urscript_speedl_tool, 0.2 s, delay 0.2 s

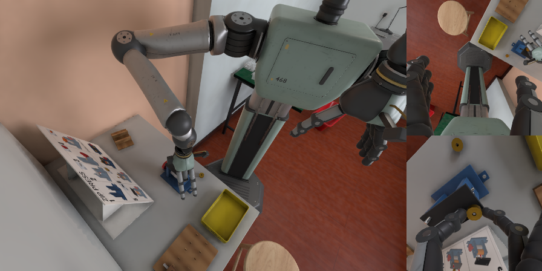R 2 693 385, 1 100 0, 32 0 -95, 22, tips 0 -20 145, 23 103 129, 0 19 147, -23 102 129. L 318 285 259, 0 100 0, -96 0 28, 126, tips 0 76 145, 23 -74 147, 0 -74 147, -23 -74 147. Base. Camera 1560, 10 75 65, 99 -13 0

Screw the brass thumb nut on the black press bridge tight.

speedl(in_tool([0.000, 0.002, 0.001, 0.00, 0.00, 0.18]), a=5) # right
rq_move(248) # right
set_thumb([0.000, 0.021, -0.012]) # right
set_index([0.000, -0.021, 0.015]) # right
set_middle([0.000, -0.028, -0.023]) # right
set_ring([0.000, -0.017, 0.015]) # right
speedl(in_tool([0.000, 0.000, 0.000, 0.00, 0.00, 0.00]), a=5) # left
rq_move(0) # left
set_thumb([0.000, 0.000, 0.000]) # left
set_index([0.000, 0.000, 0.000]) # left
set_middle([0.000, 0.000, 0.000]) # left
set_ring([0.000, 0.000, 0.000]) # left
set_base([0.000, 0.000, 0.00])
